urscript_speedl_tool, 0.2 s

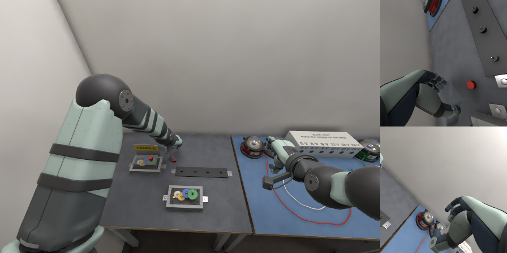R 247 372 275, 3 93 37, 10 -37 92, 30, tips 13 10 91, 13 68 91, 5 37 62, -8 34 55. L -91 569 470, -37 91 16, -72 -18 -67, 51, tips 13 -6 105, 18 -69 106, 3 -69 105, -11 -70 102. Base. Camera 629, 0 66 75, 100 0 0

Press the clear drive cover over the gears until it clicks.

speedl(in_tool([0.002, 0.000, -0.001, 0.00, 0.00, 0.00]), a=5) # right
rq_move(161) # right
set_thumb([0.000, 0.000, 0.000]) # right
set_index([0.000, 0.000, 0.000]) # right
set_middle([0.000, 0.000, 0.000]) # right
set_ring([0.000, 0.000, 0.000]) # right
speedl(in_tool([0.053, 0.006, -0.043, 0.18, 0.23, 0.65]), a=5) # left
rq_move(141) # left
set_thumb([0.000, 0.000, 0.000]) # left
set_index([0.000, 0.000, 0.000]) # left
set_middle([0.000, 0.000, 0.000]) # left
set_ring([0.000, 0.000, 0.000]) # left
set_base([0.000, 0.000, 0.00])
